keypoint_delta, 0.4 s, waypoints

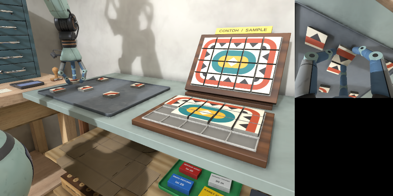R -347 187 851, 0 100 1, 66 -1 75, 49, tips 0 -30 145, 30 16 146, -30 16 146. Base. Camera 229, 0 31 95, 100 1 0

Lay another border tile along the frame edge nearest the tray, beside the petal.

R559472450510499509489500487t500518493i470487487m529487487 B500500500
